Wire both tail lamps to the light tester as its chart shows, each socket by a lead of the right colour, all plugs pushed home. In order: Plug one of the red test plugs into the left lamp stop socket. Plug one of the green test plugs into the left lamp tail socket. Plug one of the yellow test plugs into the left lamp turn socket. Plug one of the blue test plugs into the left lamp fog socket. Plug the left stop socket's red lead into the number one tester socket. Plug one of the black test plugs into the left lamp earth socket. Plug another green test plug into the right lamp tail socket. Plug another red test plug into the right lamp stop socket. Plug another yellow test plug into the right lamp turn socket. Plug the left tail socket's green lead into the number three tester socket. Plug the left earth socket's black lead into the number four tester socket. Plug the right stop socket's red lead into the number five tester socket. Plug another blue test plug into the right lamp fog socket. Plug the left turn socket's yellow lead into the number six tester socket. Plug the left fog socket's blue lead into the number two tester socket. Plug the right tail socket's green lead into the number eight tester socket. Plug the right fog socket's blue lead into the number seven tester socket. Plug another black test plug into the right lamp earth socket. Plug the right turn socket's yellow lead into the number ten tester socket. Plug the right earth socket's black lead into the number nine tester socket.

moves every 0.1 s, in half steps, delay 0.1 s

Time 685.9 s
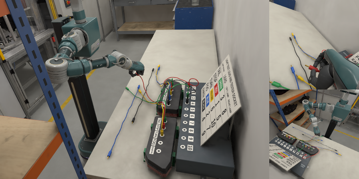C534 R493660529505598521587485547000t519535606i519557608m506545563r490543556l478542551e404605460

R588464424479480474500
R584466419479480474500e530494505
R581468416478482477500e530492505
R577466413478482477500
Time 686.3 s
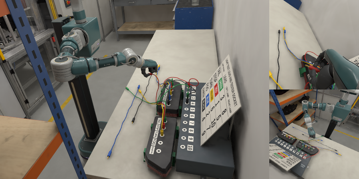C534 R513653512520598508576479562000t519535606i519557608m506545563r490543556l478542551e410603461

R575468412477480475500
R573468408479480474500
R573470408480482476500
R573468407478482477500
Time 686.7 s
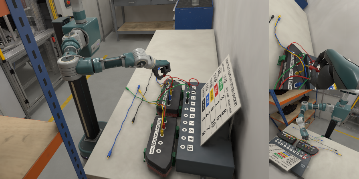C534 R530646492536593498563478575000t519535606i519557608m506545563r490543556l478542551e418604462

R573468407477480475500e562506521
R571470407477480475500
R567480413477482475500
R561496420477482475500
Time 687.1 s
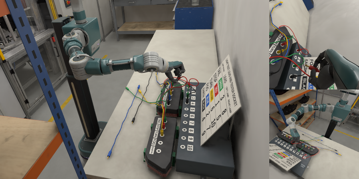C534 R548638469554583490546481587000t519535606i519557608m506545563r490543556l478542551e435607469

R541532441477482475500
R522570468477482475500
R506594487478484478500
R497596497481486480500e504554509
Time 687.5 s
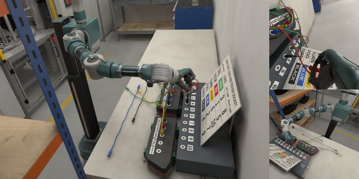C534 R557648458570571486531488594000t519535606i519557608m506545563r490543556l478542551e444616474

R494586502488490485500e503542512
R494570502493496492500e510536513
R498542505
R497516503
